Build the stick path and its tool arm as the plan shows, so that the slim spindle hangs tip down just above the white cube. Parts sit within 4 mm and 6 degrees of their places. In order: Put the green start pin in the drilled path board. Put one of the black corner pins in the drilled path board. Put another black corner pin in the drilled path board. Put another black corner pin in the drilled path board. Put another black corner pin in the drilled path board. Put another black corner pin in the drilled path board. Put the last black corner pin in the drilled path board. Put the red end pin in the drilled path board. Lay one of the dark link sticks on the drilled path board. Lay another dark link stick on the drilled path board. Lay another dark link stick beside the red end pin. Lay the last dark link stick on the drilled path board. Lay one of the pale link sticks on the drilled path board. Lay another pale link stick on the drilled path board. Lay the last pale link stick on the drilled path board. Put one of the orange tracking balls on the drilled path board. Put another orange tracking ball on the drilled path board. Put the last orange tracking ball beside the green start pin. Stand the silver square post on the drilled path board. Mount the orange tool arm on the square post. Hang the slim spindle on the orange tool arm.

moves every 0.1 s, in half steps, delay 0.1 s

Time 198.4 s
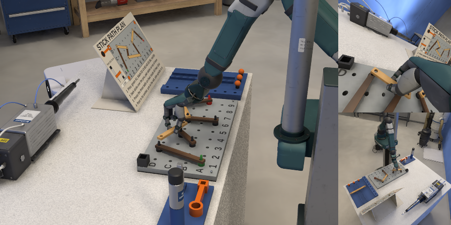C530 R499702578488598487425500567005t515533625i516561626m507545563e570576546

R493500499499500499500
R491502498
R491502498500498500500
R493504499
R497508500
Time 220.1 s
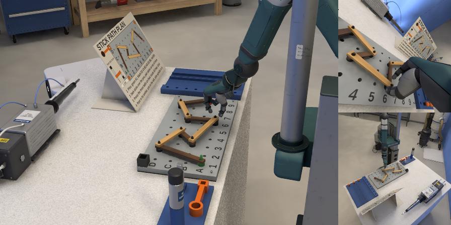C530 R539699599507599511424498565014t515526624i515568625m506543574e587570544

B500500459
B500500479
B506500494
R497498500 B519500501
R500500503 B535500501
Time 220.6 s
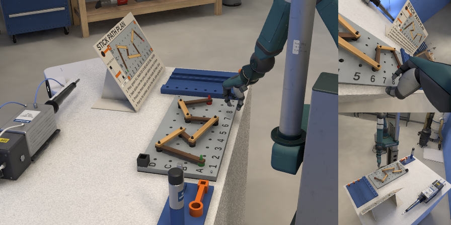C530 R553698608508599510432498574014t515526624i515568625m506543574e595570548

B547500501
B553500500
B553500500
B546500500
B534500500
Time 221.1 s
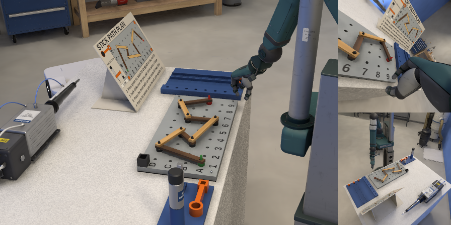C530 R564698629508599510432498574014t515526624i515568625m506543574e606570569

B517500501
B504500507
B499500519
B499500536
R500500503 B500500551
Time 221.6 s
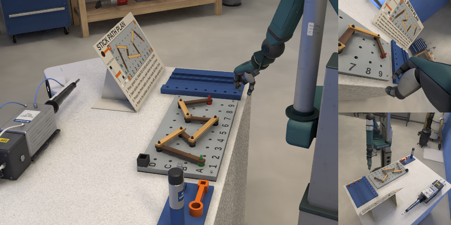C530 R566698636508599510431498573014t515526624i515568625m506543574e608570576

R499500499 B500500562
B500500570
B500500573
R500500500500500500500 B500500573
B500500567
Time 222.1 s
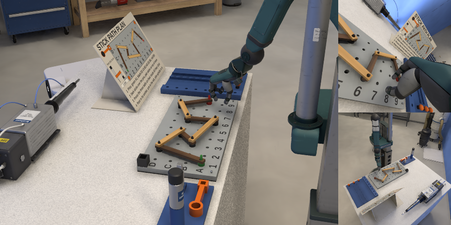C530 R540698616505599512416498555014t515526624i515568625m506543574e596570569

R500500500 B500500558
B500500545
B500500530
R501500501 B500500514
R503500503
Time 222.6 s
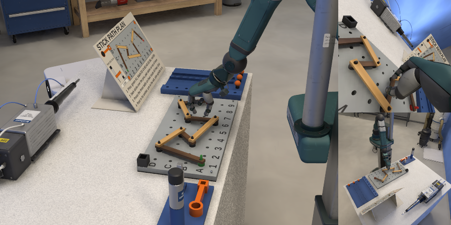C530 R523698597503599512407498538014t515526624i515568625m506543574e586570561

hold
hold
hold
hold
Rt500496501i500505501m500500503
Rt500485503i501515502m499503519
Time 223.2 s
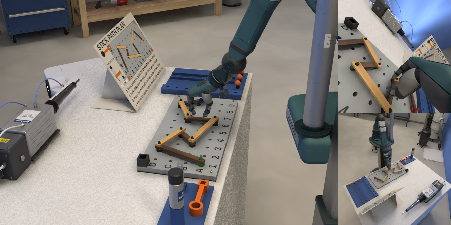C530 R523698597503599513407498537014t515526624i515568625m506543574e586570561

Rt500473502i504527501m498524542
Rt500470499i508530498m497547546
Rt500476496i506522497m501552530
Ri505512498m502538511
Rt500493498m502523500
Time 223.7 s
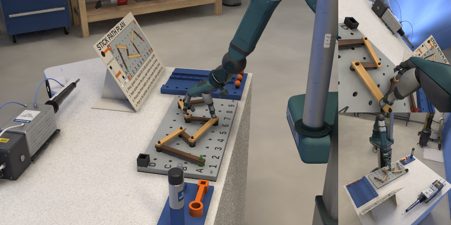C530 R523698597503599513407498537083t515495625i522602625m504584625e586570561

Rm501511499
hold
hold
hold
hold
R509500519500506500500t500504501i500497501m500498500
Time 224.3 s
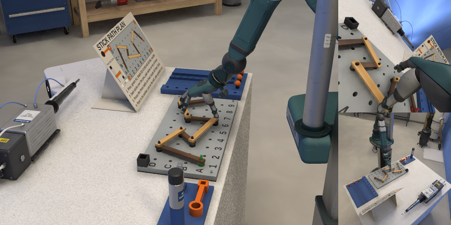C530 R523698597503599513407498537096t515488623i524604625m506606625e586570561

R520500546499512501500t500517502i500488501m500488500
R531500572497520500500t500516501
R539500590497524500500t500513500i500491499m500488500
R547500603497528500500t500510500i500492499m500488500
R548498607497528503500t500513500i500490500m500488500
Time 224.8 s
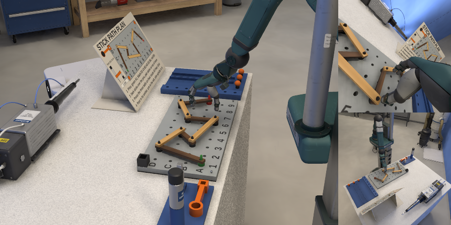C530 R529699612504599510414499551071t515505624i523591626m506592625e589571566

R551498610499528501500t500514500i500488500m500488500
R551500610499526501500t500511500i500488500m500488500
R550500611499526501500t500508500i500488500m500488500
R551500613497526503500t500501500i500499500m500498500
R551500610499526501500t501506499i500497499m500497499
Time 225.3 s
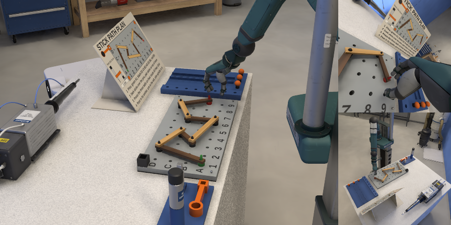C530 R541699640505600506429499571037t515521625i524573626m506573625e594574578

R553498608499524501500t500500499i500498500m500499500
R551498610499524501500t500504499i500495499m500496499
R551500610500522503500t500499500i500501500m501500500
R551500610500522503500t500504500i500499500m500499500
R551500607500520503500t500500501
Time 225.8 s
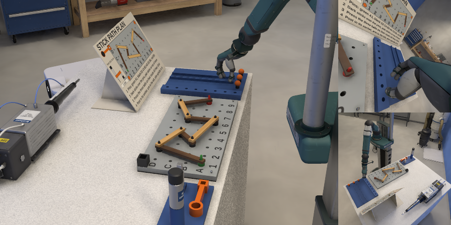C530 R552698666504600503444499583032t515524624i523571625m506571625e600582590

R551498607499520501500t500504500i500497500m500497500
R551498607499520501500t500498500i500501500m500501500
R551500610500518503500t500498500i501500500m500499500
R550502606500518503500
R545502599500516503500i500499500m500499500
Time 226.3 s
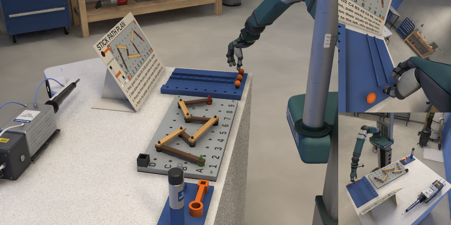C530 R565698694502600501460500592031t515525624i524571625m506571625e606595602

R539504585500514503500
R528516558
R514528529501504501500
R507528510
R503520503
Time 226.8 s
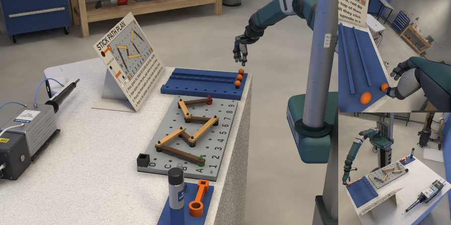C530 R573703712500600499470501595031t515524624i524570625m506570625e609611610

R501510501
R500508500
hold
hold
hold
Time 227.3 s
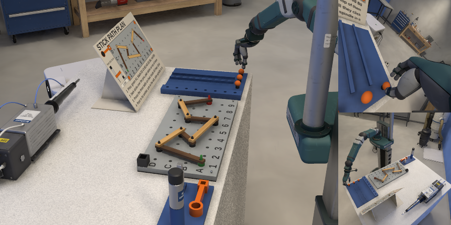C530 R573705712500600500470500595031t515524624i524570625m506570625e609613610

R501514499
R501528499
R503534500
R503528500
R501520499
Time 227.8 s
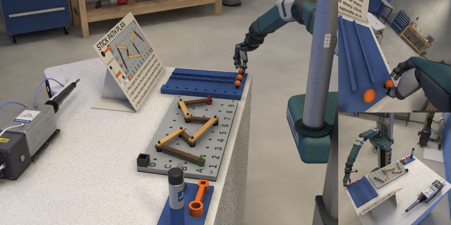C530 R574710712500600500470500595031t515524624i524570625m506570625e609616611

R500510500
hold
hold
Rt500504500i500496500m500496500
hold
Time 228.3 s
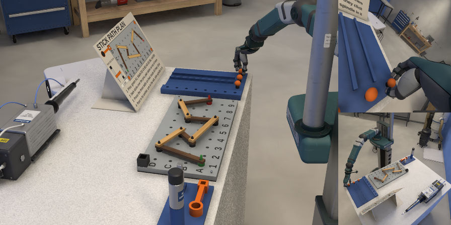C530 R574712712500600500470500595031t515524624i524570625m506570625e609618611

Rt500504500i500496500m500496500
Rt500504500i500496500m500496500
Rt500504500i500496500m500496500
Rt500504500i500496500m500495500
Rt499500500i500500501m500499500
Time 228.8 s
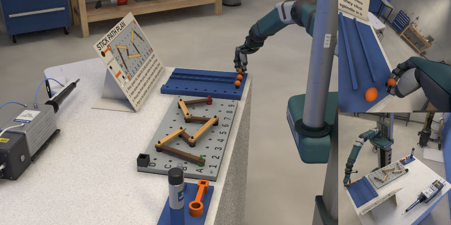C530 R574712712500600500470500595021t515529624i524564625m506565625e609618611

Rt501512496i499495498m500495497
Rt502525491i498489496m499489495
Rt504534485i498484493m499484492
Rt503532486
Ri497484494m499484493
hold
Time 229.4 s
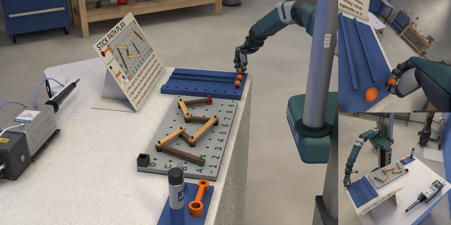C530 R574712712500600500470500595016t516532624i524562625m506563625e609618611

hold
R500476500
R498452493
R493434469500498500500
R488432442500496500500
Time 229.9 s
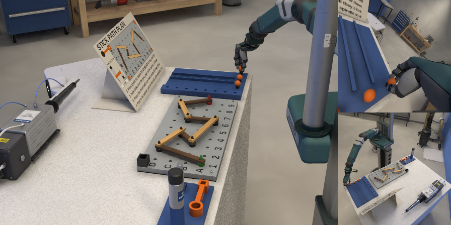C530 R573708712500600500470500595016t516532624i523563625m505563625e609614611

R480444416500492500500
R476466399499490499500
R471484389499490499500
R471494387497490500500
R470498385497488500500
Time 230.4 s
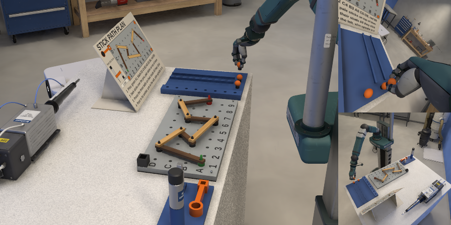C530 R569696693500600501464499593016t516532624i523563625m505563625e608590599

R470500385499486499500
R470502385499486499500
R470504385497486500500
R472512398497486500500
R475524412500488500500
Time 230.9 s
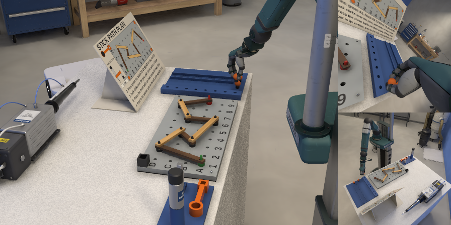C530 R562696664500600501454499589016t516532624i523563625m505563625e605576587

R483534441500492500500
R490534469497496500500
R494528489t502531487i498483494
R496520496
R499512499
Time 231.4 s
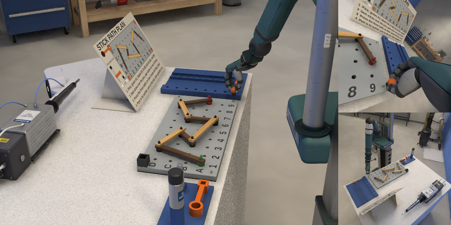C530 R558703648500600500448500585016t516532624i523563625m505563625e601576585

R499506499
R500504500
hold
hold
hold
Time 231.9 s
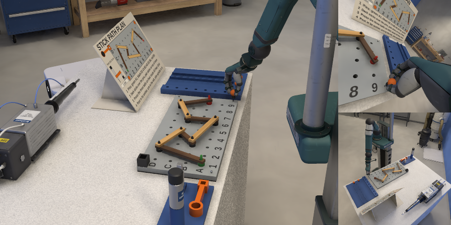C530 R558705647500600500448500585015t515532624i524562625m505563625e600578586

R500502500
R500504500
R500508500
R500510500
R500512500
R500514500
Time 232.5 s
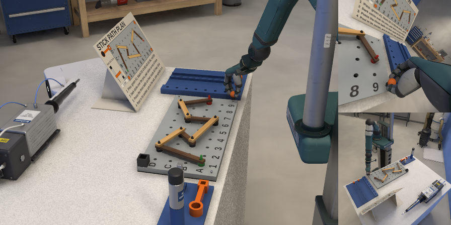C530 R557707648500600500448500585015t515532624i524562625m505563625e600579587

hold
hold
hold
hold
hold
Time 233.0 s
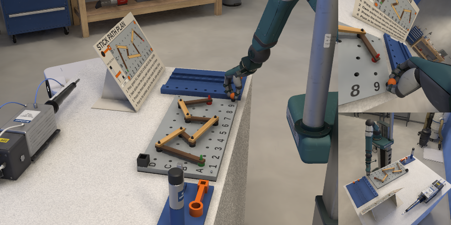C530 R557709647500600500447500585015t515532624i524562625m505563625e599580587

hold
hold
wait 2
R501506501
R501510501
R499512501
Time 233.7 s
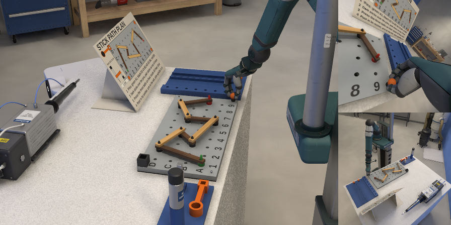C530 R558709647500600500448500585015t515532624i524562625m505563625e599580588

R499516501
R501518501
R501520501500498500500
R500520503t504532485i497485494
R500518503500500500500
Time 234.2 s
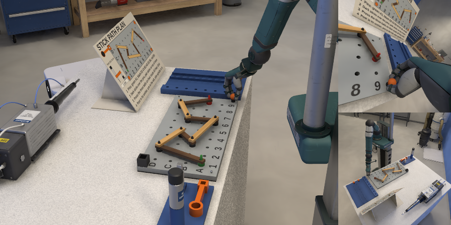C530 R557710647500600501447499585015t515531624i524561625m505562624e599581588

R500512503
R501506501
R501500501
R501496501
R501494501
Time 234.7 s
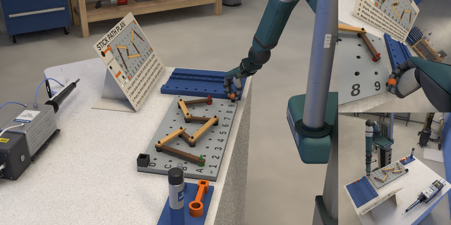C530 R557710647500600501447499585015t515531623i524561625m505562624e599580588

R500492503
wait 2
R500496503
R500498503500500500500t503525491i498489496m500488495
Rt501509498i499496499m500496499
Rt500499500i500501500m500501500
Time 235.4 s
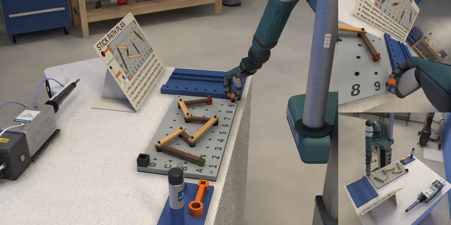C530 R557709647500600500447500585016t515531624i524562625m505562625e599580588

R501500501t500497500i500503500m500503500
Rt500496500i500505500m500505500
Rt500494500i500508500m501508500
R500500500i500506500m501505500
Rt500497500
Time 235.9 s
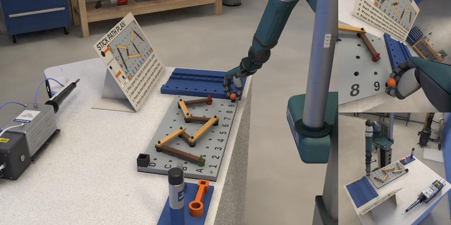C530 R558709648500600500447500585029t515524624i524569625m505569625e599580588

R500496500m501500500
R500478500
R502458504
R508450527500504500500t500501500
R515452555500508500500
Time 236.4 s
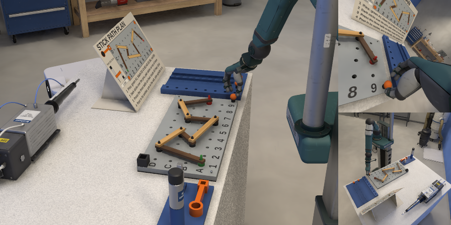C530 R558704649500600500447500585032t515523624i524571625m506570625e600578586

R520470584500512500500
R524488601500514500500
R527498609500514500500
R528500608500512500500
R528500608500512500500
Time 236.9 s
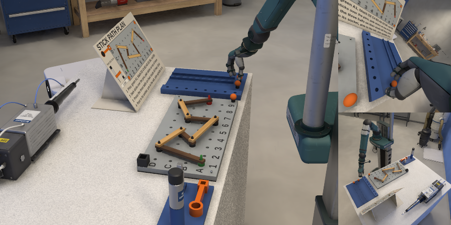C530 R563698672500600500457500590032t515524624i524571625m506570625e605581591

R530500606501512501500
R527506595503510500500
R522512580503508500500
R515520552
R508524527
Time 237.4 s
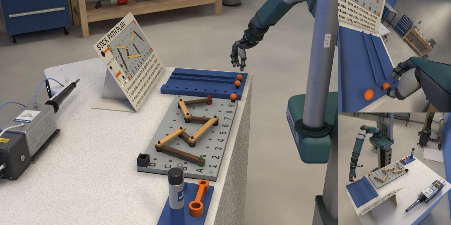C530 R569700696500600500465500594031t515524624i524571625m506570625e607595602

R505522510
R503516503
R501510501
R501508499
hold
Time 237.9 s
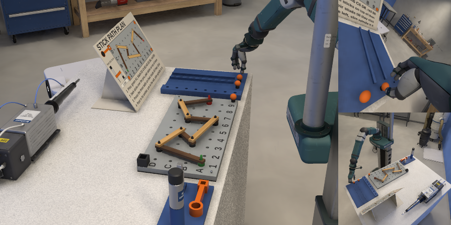C530 R570704698500600500466500594031t515524624i524571625m506570625e607600605

hold
R500500500
hold
R500502500
R503514500
R503528500499502501500
R503534500
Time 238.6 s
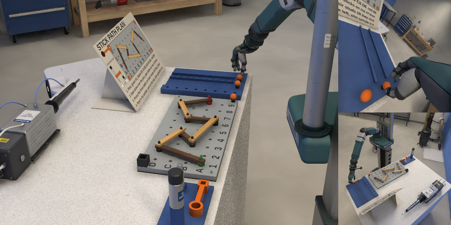C530 R570707698500600500466500594031t515524624i524571625m506570625e607601605

R500530500500500500500
R500520500
R500510500
hold
hold
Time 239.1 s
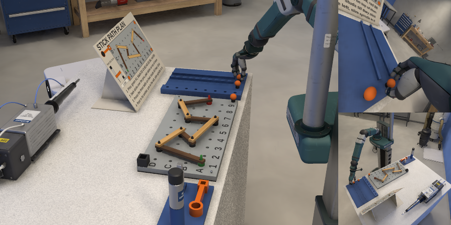C530 R570712698500600500466500594031t515524624i524571625m506570625e607605607

Rt500504500i500497500m500496500
hold
Ri500497500m500496500
Rt500503500i500497500m500496500
Rt500503500i500497500m500496500
Rt500498500i500497500m500496500
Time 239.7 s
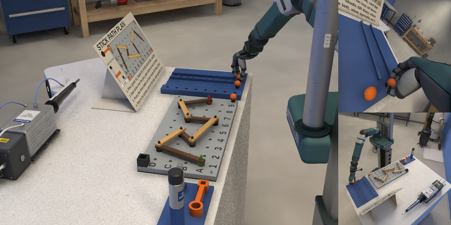C530 R570713698500600500466500594024t515527624i524567625m506565625e607605607

Ri500497500m500496500
Rt500498500i500497500m500501500
Ri500497500
Ri500496500
hold
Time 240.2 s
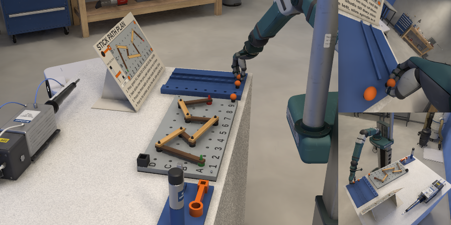C530 R570712698500600500466500594022t515525624i524563625m506563625e607605607

Rt500506499i500499499m500497499
Rt501515496i499495498m500493497
Rt501516496i499494498m500492497
Rt502515496i498492498
Rt502518495i498490497m499492497
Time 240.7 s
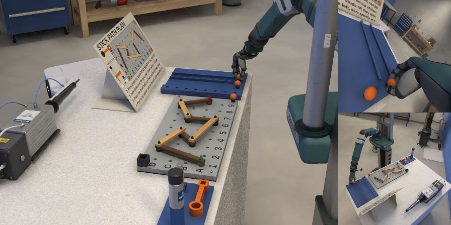C530 R570713698500600500466500594018t515529624i524562625m506562624e607605607

Rt502521493i498489496m499490496
hold
Rt502522493i498487496m500489496
R500496500
R500478500
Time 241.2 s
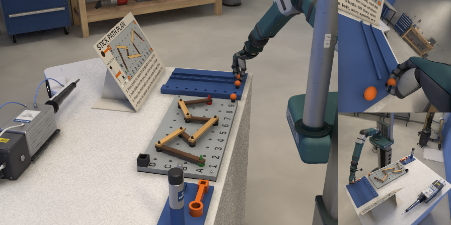C530 R570713698500600500466500594017t515529624i524561625m506561624e607605607

R496456496
R478438485500496500500
R454432474500492500500
R429446462500486500500
R412464451499484499500
